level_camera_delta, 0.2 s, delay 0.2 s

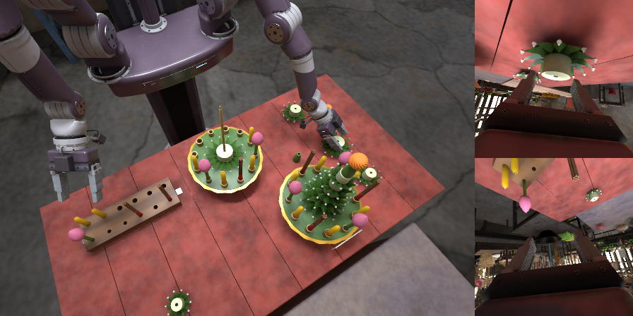R -399 592 204, -2 68 -74, 100 0 -3, 76. L 400 822 512, 66 68 -31, 43 -1 90, 70. Base. Camera 1662, 0 89 47, 100 0 0

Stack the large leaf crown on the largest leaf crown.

R500500500 L500520499500500500500 B500500500
